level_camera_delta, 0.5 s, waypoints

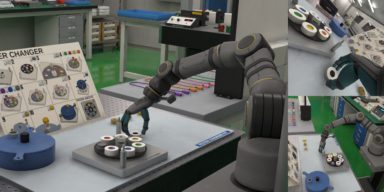R -7 504 1449, 0 100 0, -98 0 -20, 38, tips 13 14 104, 20 65 105, 5 65 105. Base. Camera 537, 1 26 97, 100 -4 0

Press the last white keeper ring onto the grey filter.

R500502500500500500480t501511498i499494499m500494499 B500500500
